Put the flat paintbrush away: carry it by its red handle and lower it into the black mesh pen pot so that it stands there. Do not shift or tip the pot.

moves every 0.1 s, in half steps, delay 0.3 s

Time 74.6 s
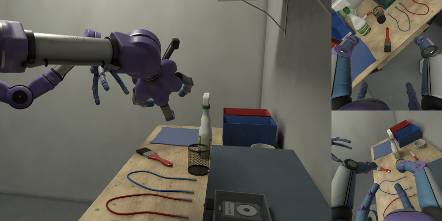C513 R498538465521548585523582448079t500449679i548500679m500548679r452500679 L443547574546582467475477406195t500610679i610500679m500390679r390500679

R506554508528514505500t500500502i510500503m500510503r490500503
R505552511524518505500
R501550513522520505500
R497552519523524507500
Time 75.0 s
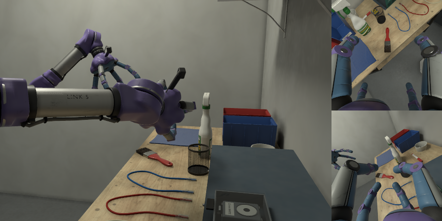C513 R501550465526528592515593467060t500457677i536500675m500536675r464500675 L443547574546582467475477406195t500610679i610500679m500390679r390500679

R494558531521532508500
R488558543520538511500
R484552547517542514500
R481544546512544517500
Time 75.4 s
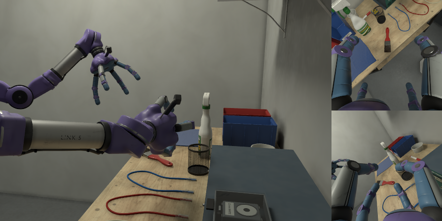C513 R501561469540514591507598482073t500454679i547500679m500546679r454500678 L443547574546582467475477406195t500610679i610500679m500390679r390500679

R480532544507542516500
R481522541506538517500
R482518539502536519500
R482516537501532522500
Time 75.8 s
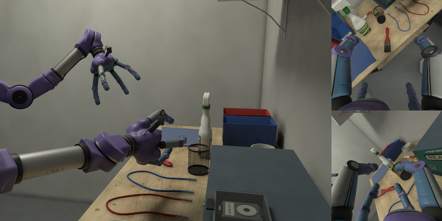C513 R499571477564510576493599492074t500454679i547500679m500547679r453500679 L443547574546582467475477406195t500610679i610500679m500390679r390500679

R482512537499530522500
R485510540497528528500
R487510543495526533500
R491512548493522538500
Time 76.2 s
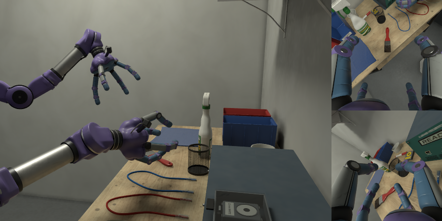C513 R495575485579519558477597499074t500454679i547500679m500547679r453500679 L443547574546582467475477406195t500610679i610500679m500390679r390500679

R496512550492520541500
R502514554491518544500
R507516558490518546500
R508520562488516551500
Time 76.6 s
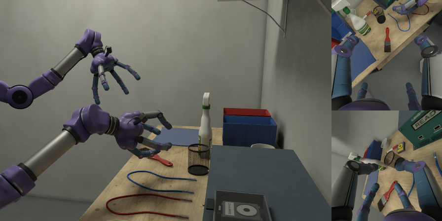C513 R493578494580541544454589501074t500454679i547500679m500547679r453500679 L443547574546582467475477406195t500610679i610500679m500390679r390500679

R508526567486516552500
R508532567486514552500
R506540567486514552500
R506546561487514550500
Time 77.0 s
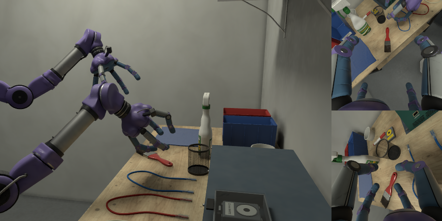C513 R494583506566569532427568503074t500453679i547500679m500547679r453500679 L443547574546582467475477406195t500610679i610500679m500390679r390500679

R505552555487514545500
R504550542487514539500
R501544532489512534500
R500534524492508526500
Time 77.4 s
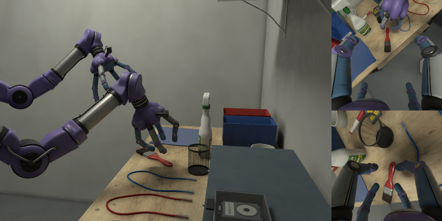C513 R494593520539590519408538507074t500453679i547500679m500547679r453500679 L443547574546582467475477406195t500610679i610500679m500390679r390500679

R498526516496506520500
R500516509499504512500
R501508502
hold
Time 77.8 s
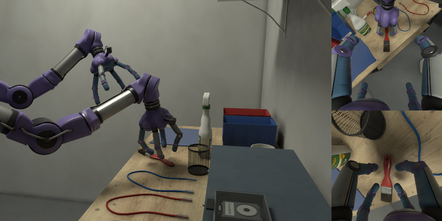C513 R494601526518598510402517512074t500453679i547500679m500547679r453500679 L443547574546582467475477406195t500610679i610500679m500390679r390500679

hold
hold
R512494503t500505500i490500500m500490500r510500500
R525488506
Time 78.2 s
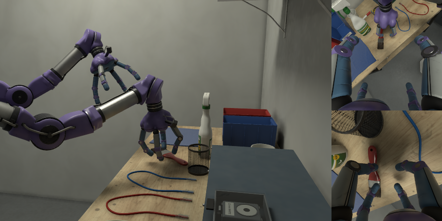C513 R493603527515598510402513513074t500453679i547500679m500547679r453500679 L443547574546582467475477406195t500610679i610500679m500390679r390500679

R539488509500502500500t500505500i495500500m500495500r505500500
R546496510501504497500t500505500i496500500m500496500r504500500
R550506513t500503499i496500499m500496499r503500499
R547518512501502497500t500510496i485500494m500485494r515500494
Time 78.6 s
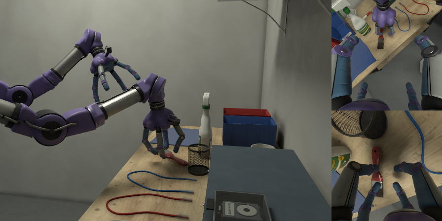C513 R497602528514598510402513513062t500458679i539500679m500539679r461500679 L443547574546582467475477406195t500610679i610500679m500390679r390500679

R534526507501502497500t500504499i495500499m500495499r505500499
R519528503501502497500t500508497i490500496m500490496r511500496
R504524498500502500500t500498501i503500502m500503502r497500502
R494520496499502503500t500496502i508500503m500508503r492500503
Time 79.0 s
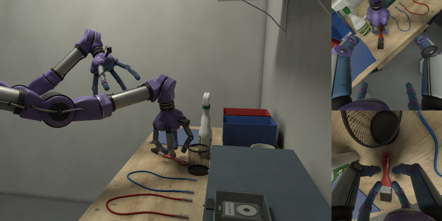C513 R507604530515598510402514515045t500466677i530500676m500530676r469500676 L443547574546582467475477406195t500610679i610500679m500390679r390500679

R483514492496500506500
R475510487495500509500i506500502m500506502r494500502
R472506486493500510500
R471506485492500512500
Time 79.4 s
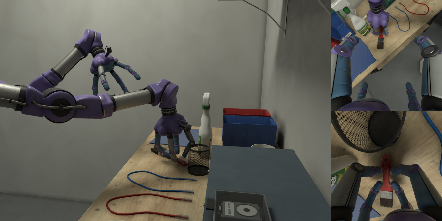C513 R507609529514599509402512517049t500465678i533500678m500533678r467500678 L443547574546582467475477406195t500610679i610500679m500390679r390500679

R468508484491500513500
R468510482491500513500r500502501
R471510485492498512500r499503501
R479512488493498510500t500497500i503500500m500503500r496504501
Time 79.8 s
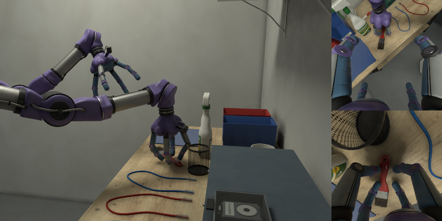C513 R501609527507600505402506516054t500463679i537500679m500537679r464498678 L443547574546582467475477406195t500610679i610500679m500390679r390500679

R491510491r495504501
R501508493495500504500r494505502
Rr494505502
R501508497
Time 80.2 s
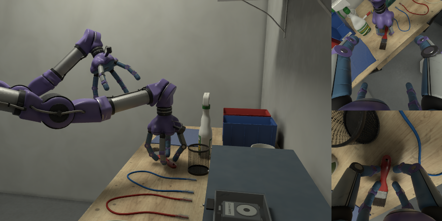C513 R496609524501600502401501516057t500462679i538500679m500538679r464498677 L443547574546582467475477406195t500610679i610500679m500390679r390500679

Rr494502503
hold
Rr494501503
R497502499t500493500i507500500m500507500r485501503
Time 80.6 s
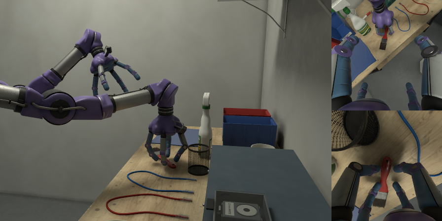C513 R497609524500600501401500516060t500460679i539500679m500539679r462501678 L443547574546582467475477406195t500610679i610500679m500390679r390500679

R497492499r484501503
R498480501499502498500m500506500r484500502
R501472502503506492500r494499500
R505472502507510490500r504498499
R504484500507514490500r507498499
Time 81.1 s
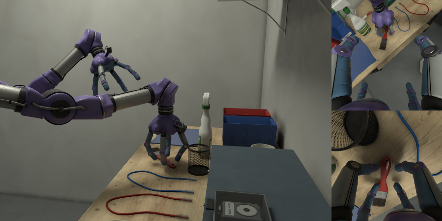C513 R497607524500600500401500516071t500454679i545500679m500545679r449502680 L443547574546582467475477406195t500610679i610500679m500390679r390500679

R507496501503514497500r506499499
R506508504498512505500
R508512503494508511500
R505516502494508511500
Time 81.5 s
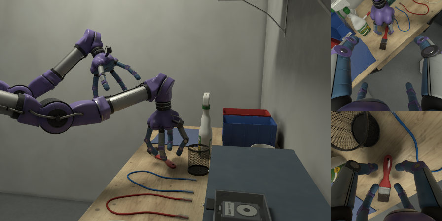C513 R498603524507600504403506524074t500453679i546500679m500547679r451500680 L443547574546582467475477406195t500610679i610500679m500390679r390500679

R503520501496508506500
R502524499498506501500
R502528499
R503526501r501500500
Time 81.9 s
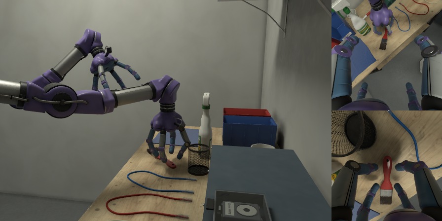C513 R499606524500600500405500530074t500453679i546500679m500547679r452500679 L443547574546582467475477406195t500610679i610500679m500390679r390500679

R501520502
R501512502
R500508500
R500510500
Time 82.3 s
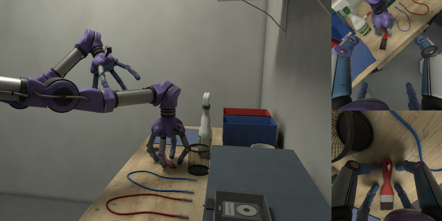C513 R499611524500600500405500532074t500453679i546500679m500547679r453500679 L443547574546582467475477406195t500610679i610500679m500390679r390500679

hold
Rt500505500i496500500m500495500r505500500
hold
Ri496500500r505500500
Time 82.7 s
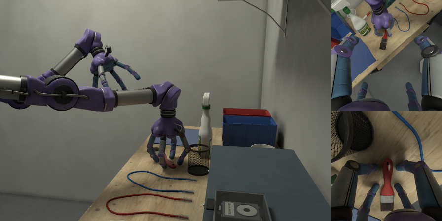C513 R499611525500600500405500532074t500453679i547500679m500547679r454500679 L443546574546582467475477406195t500610679i610500679m500390679r390500679

Rt500505500i496500500m500495500r505500500
Ri496500500r505500500
Rt500504500i496500500m500496500r505500500
Rt500504500i496500500m500496500r505500500
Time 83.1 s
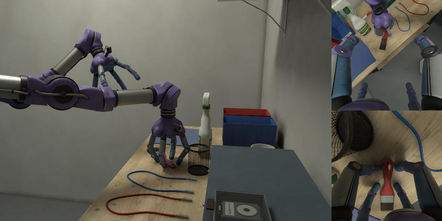C513 R499611525500600500405500532065t500458679i544500678m500543679r457500679 L443547574546582467475477406195t500610679i610500679m500390679r390500679

Rt500504500i496500500m500496500r505500500
Rt500504500i496500500m500496500r505500500
Rt500504500i502500500m500496500r505500500
Rt500504500m500496500r505500500
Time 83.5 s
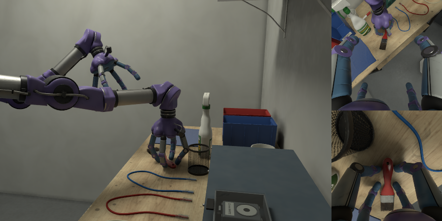C513 R499611525500600500405500532055t500464679i540500678m500538679r462500679 L443547574546582467475477406195t500610679i610500679m500390679r390500679

Rt500504500m500496500r505500500
Rt500504500m500501500r505500500
Rt500504500r505500500
Rt500504500r505500500
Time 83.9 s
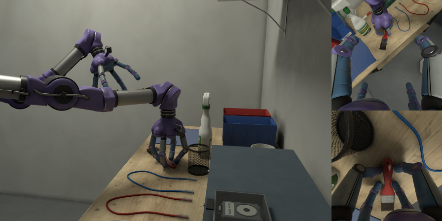C513 R500611525500600500405500532046t500469679i540500678m500534678r468500679 L443547574546582467475477406195t500610679i610500679m500390679r390500679

Rt500505500r505500500
Rt500505500i501499501r505500500
Rt500499500r505500500
Rt500499500r505500500
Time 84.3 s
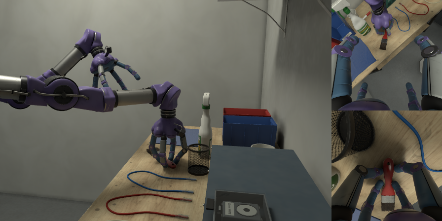C513 R500611525501600500405501532042t500473679i541501678m500535678r473500679 L443547574546582467475477406195t500610679i610500679m500390679r390500679

Rr505500500
Rr505500500
Rt500502499i497500499m499498499r503500498
Rt500508496i489500496m499490496r510500494
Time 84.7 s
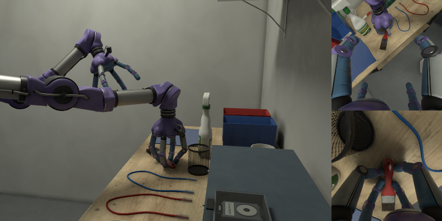C513 R500611525501600500405501532042t500473679i542500679m501535678r479500679 L443547574546582467475477406195t500610679i610500679m500390679r390500679

Rt500513493i481501492m499482492r518500489
Rt500514493i478500492m499480491r521500488
Rr519501489
Rt500511495i481497493r517503490
hold
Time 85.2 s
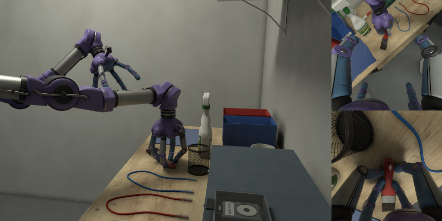C513 R499612524500600500405500532036t500477677i540500677m501532677r482499677 L443547574546582467475477406195t500610679i610500679m500390679r390500679

Rm497484493r517504490
hold
R498500501
R498492501i481495492m497483492r517504490
R500482500
R500472500
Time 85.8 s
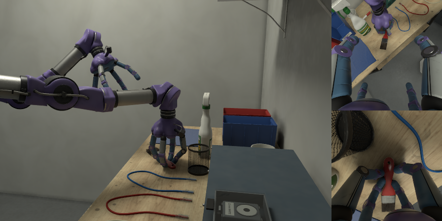C513 R499612524500600500405500532034t500478677i538501677m502531677r484498677 L443547574546582467475477406195t500610679i610500679m500390679r390500679

R507462506498498496500
R514450516493492490500i481494492m496483492r517505490
R521434523491488484500
R526426523489486481500
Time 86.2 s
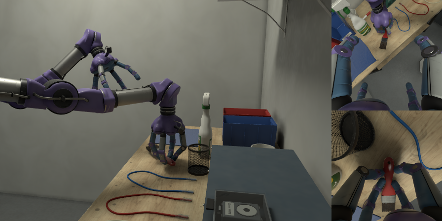C513 R499608524501600500405501532034t500478677i538501677m502531677r484499677 L443547574546582467475477406195t500610679i610500679m500390679r390500679

R535422519487484477500r517506490
R541420519486482473500
R541426512484482470500
R538434502482484469500i480493492m495483492r516506490
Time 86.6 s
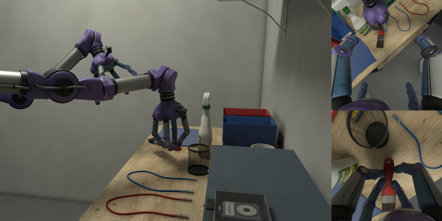C513 R505594528513599493404514523034t500478677i538501677m502531677r484499677 L443547574546582467475477406195t500610679i610500679m500390679r390500679

R533448491480484470500
R528448485480486470500
R522452477479488468500
R519452474479488468500i480492492m494483492r516507491
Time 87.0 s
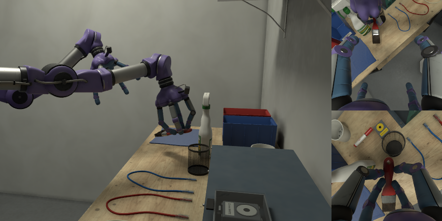C513 R514579530534593485407536508034t500478677i538501677m502531677r484499677 L443547574546582467475477406195t500610679i610500679m500390679r390500679

R517452475480488470500
R517450475478488470500
R518450477477488469500
R519450478477488469500
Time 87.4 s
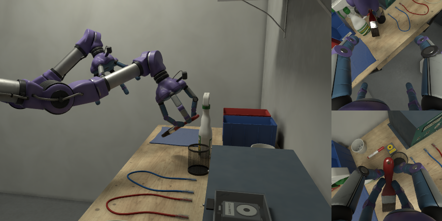C513 R519568525555580476417555492034t500478677i538501678m502531677r483499677 L443547574546582467475477406195t500610679i610500679m500390679r390500679

R519450478476488471500i480492491m493483492r516508490
R519452478476488471500
R516456477475488469500
R514460478475490469500
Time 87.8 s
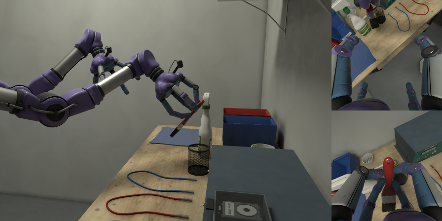C513 R524556520573562471432569475034t500478677i538501678m502531677r483499677 L443547574546582467475477406195t500610679i610500679m500390679r390500679

R510468478475490469500
R505476476476488471500
R497486475476488471500i480491491r516509491
R494492472476488471500
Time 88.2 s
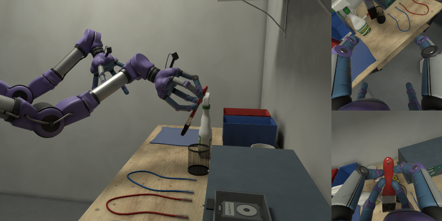C513 R528546515586539468450575458034t500478677i538501678m502531677r483499677 L443547574546582467475477406195t500610679i610500679m500390679r390500679

R491500475477490473500i480490491m492482492
R492504477481490478500
R492506482485492482500
R493506485490494487500
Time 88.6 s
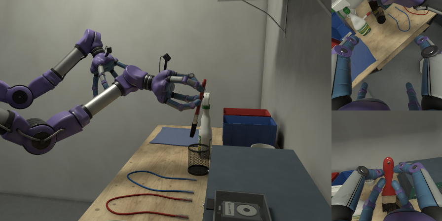C513 R528542510594516471469574441034t500478677i538500678m502531677r483500677 L443547574546582467475477406195t500610679i610500679m500390679r390500679

R497504493494496492500
Rm491482491
hold
hold
